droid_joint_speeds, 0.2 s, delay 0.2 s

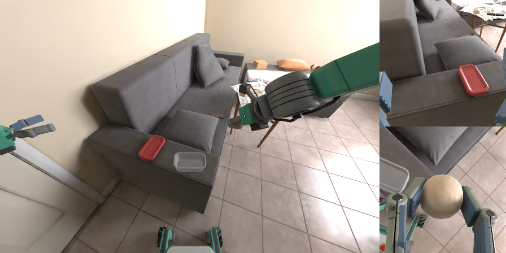R joints 134 34 45 133 67 49 93, 468 -174 309, 54 12 -83, 21 -98 0, 41. L joints 147 31 -43 124 93 -81 23, 433 469 345, 82 -54 -20, -51 -84 18, 116. Torso joints 237. Base. Head 0 44. Camera 124 2 625, 72 0 -70, 0 -100 0

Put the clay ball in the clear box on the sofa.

[-0.35, -0.52, 0.18, -0.21, -0.01, 0.21, 0.54, 0.66, -0.34, -0.36, 0.55, 0.12, 0.68, 0.49, -0.22, 0.00, 0.003, 0.000, 0.000, 0.00, 0.00, 0.00]
